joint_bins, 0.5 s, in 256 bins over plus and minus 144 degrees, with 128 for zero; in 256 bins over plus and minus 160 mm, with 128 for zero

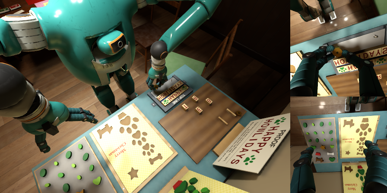R joints 114 90 -91 121 111 -86 -38, 371 -290 265, 0 0 -100, 0 100 0, 126, tips 0 -75 146, 12 74 147, -12 74 147. L joints 104 54 -108 132 -100 60 168, 303 125 65, 0 0 -100, 36 93 0, 17, tips 0 16 145, 12 -19 146, -12 -17 146. Torso joints 478. Base. Camera 617 -188 664, -43 32 -85, 63 78 -3

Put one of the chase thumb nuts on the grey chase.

128 128 128 128 128 128 128 255 128 128 128 128 128 128 128 128 128 127 127 128 127 126 128 129 5 128 128 128 128 128 128 128 128 128 128 128 128 128
